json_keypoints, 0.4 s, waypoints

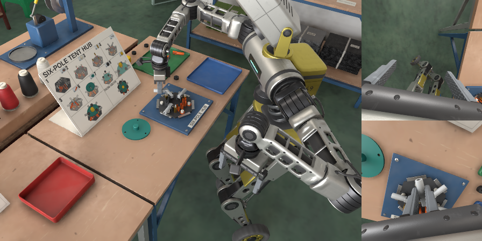R 425 -212 95, 0 0 -100, -12 -99 0, 15. L 271 378 240, 0 0 -100, 60 -80 0, 110. Base. Camera 558 859 997, -15 -68 -71, -98 18 4
{"right": {"points": [425.5, -211.3, 214.7, 427.6, -194.1, 94.7, 423.3, -229.2, 94.8]}, "left": {"points": [271.1, 377.7, 360.2, 310.2, 325.7, 240.3, 231.9, 429.4, 240.2]}, "base": [0.0, 0.0, 0.000]}

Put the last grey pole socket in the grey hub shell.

{"right": {"points": [423.0, -196.7, 188.8, 424.8, -186.7, 68.8, 421.3, -206.4, 68.8]}, "left": {"points": [270.9, 377.4, 360.2, 310.0, 325.4, 240.2, 231.7, 429.1, 240.2]}}
